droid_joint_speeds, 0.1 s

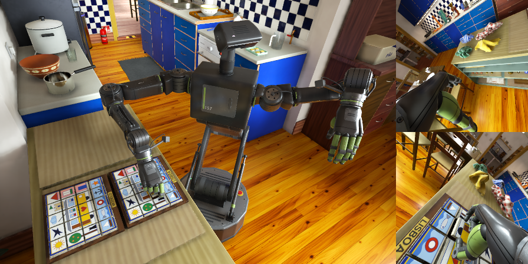R joints 86 49 -95 105 79 -47 10, 498 -129 39, 0 0 -100, 66 75 0, 27, tips 17 18 107, 16 76 108, 6 45 63, -10 42 56, -22 41 51. L joints 51 108 -14 115 106 -83 19, 327 431 311, 0 0 -100, -100 0 0, 96, tips 15 12 123, 21 -106 124, 4 -106 125, -13 -107 122, -28 -104 102. Torso joints 328. Base. Camera 1016 185 813, -75 -23 -62, -32 95 4

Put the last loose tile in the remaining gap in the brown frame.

[-0.04, 0.00, -0.01, 0.01, -0.05, 0.03, 0.03, 0.88, 0.000, 0.000, 0.000, 0.000, 0.000, 0.000, 0.000, 0.000, 0.000, 0.000, 0.000, 0.000, 0.000, 0.000, 0.000, 0.00, 0.00, 0.00, 0.00, 0.00, 0.00, 0.00, 0.00, 0.000, 0.000, 0.000, 0.000, 0.000, 0.000, 0.000, 0.000, 0.000, 0.000, 0.000, 0.000, 0.000, 0.000, 0.000, 0.000, 0.000, 0.000, 0.00]
